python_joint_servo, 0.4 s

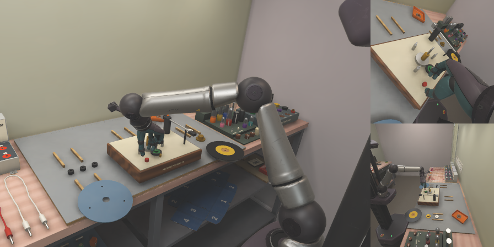R joints 0 39 41 74 120 -91 -65, 594 121 124, 0 0 -100, 34 -94 0, 33, tips 15 22 125, 23 70 126, 6 70 126, -10 40 66, -21 39 60. Torso joints 592. Base. Camera -115 644 637, 65 -64 -41, -66 -74 11
arm.servo_j([-0.001, 0.689, 0.718, 1.288, 2.095, -1.584, -1.135])
arm.gripper.move(0.033)
arm.move_thumb(0.015, 0.022, 0.125)
arm.move_index(0.023, 0.070, 0.126)
arm.move_middle(0.006, 0.070, 0.126)
arm.move_ring(-0.010, 0.040, 0.066)
arm.move_little(-0.021, 0.039, 0.060)
torso.move(0.592)
base.move(0.000, 0.000, 0.000)

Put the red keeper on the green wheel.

arm.servo_j([-0.003, 0.699, 0.715, 1.299, 2.090, -1.571, -1.120])
arm.gripper.move(0.027)
arm.move_thumb(0.015, 0.025, 0.124)
arm.move_index(0.023, 0.068, 0.125)
arm.move_middle(0.006, 0.068, 0.125)
arm.move_ring(-0.010, 0.040, 0.065)
